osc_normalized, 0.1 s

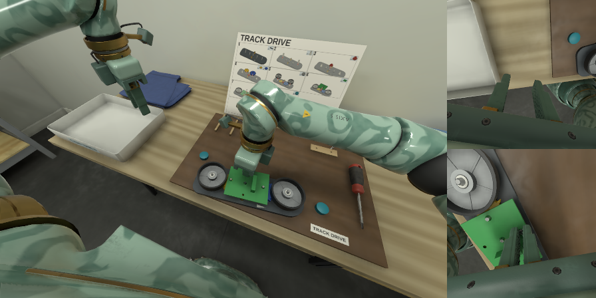R 404 43 59, 0 0 -100, 99 -11 0, 7. L 408 351 191, 0 0 -100, -39 -92 0, 35. Base. Camera 177 28 425, 59 23 -78, 36 -93 0

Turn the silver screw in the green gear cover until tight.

[0.000, 0.000, 0.000, 0.000, 0.000, 0.000, 1.00, 0.000, 0.000, 0.000, 0.000, 0.000, 0.000, 0.36, 0.000, 0.000, 0.000]
